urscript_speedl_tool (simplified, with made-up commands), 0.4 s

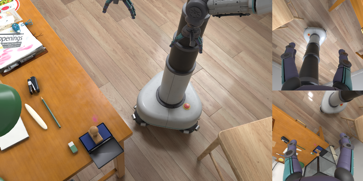R -38 551 631, 0 100 0, 98 0 -18, 83, tips 0 -50 96, 8 49 97, -8 49 97. L 189 620 548, 0 100 0, -98 0 17, 83, tips 0 50 96, 8 -49 97, -8 -49 97. Camera 1577, 3 86 52, 100 -3 0

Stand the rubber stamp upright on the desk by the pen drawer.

right: speedl(in_tool([-0.001, 0.000, 0.042, 0.00, 0.00, 0.00]), a=5)
right: rq_move(0)
right: set_thumb([0.000, 0.000, 0.000])
right: set_index([0.000, 0.000, 0.000])
right: set_middle([0.000, 0.000, 0.000])
left: speedl(in_tool([0.001, 0.000, 0.042, 0.00, 0.00, 0.00]), a=5)
left: rq_move(0)
left: set_thumb([0.000, 0.000, 0.000])
left: set_index([0.000, 0.000, 0.000])
left: set_middle([0.000, 0.000, 0.000])
